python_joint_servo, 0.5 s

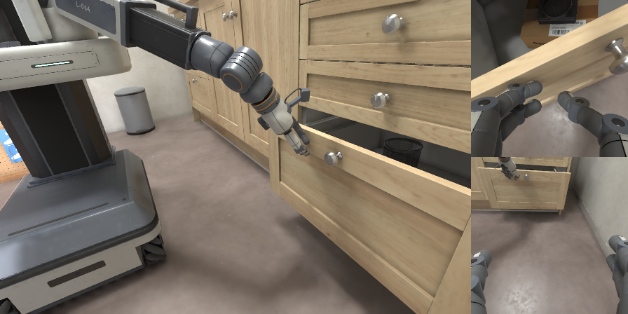R joints 13 76 160 62 -88 -23, 629 -86 389, 12 88 -46, 99 -7 13, 126, tips 0 -75 146, 12 74 147, -12 74 147. L joints 36 67 137 -36 -47 135, 478 616 219, 6 58 -81, 88 -41 -23, 17, tips 0 18 145, 12 -16 147, -12 -16 146. Torso joints 316. Camera 898 259 475, -82 34 -45, 43 90 -10
right.servo_j([0.234, 1.333, 0.160, 1.084, -1.542, -0.400])
right.gripper.move(0.126)
right.move_thumb(0.000, -0.075, 0.146)
right.move_index(0.012, 0.074, 0.147)
right.move_middle(-0.012, 0.074, 0.147)
left.servo_j([0.636, 1.163, 0.137, -0.630, -0.815, 2.356])
left.gripper.move(0.017)
left.move_thumb(0.000, 0.018, 0.145)
left.move_index(0.012, -0.016, 0.147)
left.move_middle(-0.012, -0.016, 0.146)
torso.move(0.316)

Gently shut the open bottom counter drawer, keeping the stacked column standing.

left.servo_j([0.755, 1.197, 0.181, -0.548, -0.773, 2.253])
left.gripper.move(0.025)
left.move_index(0.012, -0.031, 0.149)
left.move_middle(-0.012, -0.017, 0.146)
